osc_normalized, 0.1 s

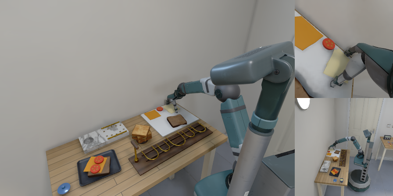R 689 84 22, 3 -5 -100, 98 18 3, 96, tips 15 -12 123, 21 106 124, 4 107 125. Camera -306 504 731, 84 -20 -50, -26 -96 -4

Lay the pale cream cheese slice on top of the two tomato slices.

[0.000, 0.000, 0.000, 0.000, 0.000, 0.000, -0.58, 0.000, 0.057, 0.006, 0.000, -0.037, 0.002, 0.000, -0.038, 0.000]
